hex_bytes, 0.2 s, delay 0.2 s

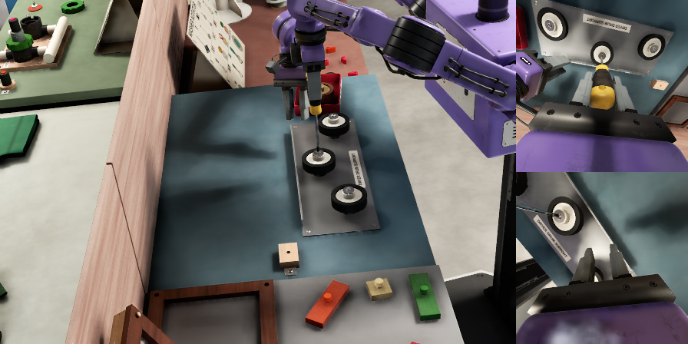R -8 1018 1693, -2 94 -34, -91 13 40, 30. L 35 888 1579, -1 100 0, 4 0 -100, 35. Base. Camera 1123, -6 57 82, 99 10 0

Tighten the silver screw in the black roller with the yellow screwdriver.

800800800800800800AF77FE7FC7F47FB8092FDBC3800800800
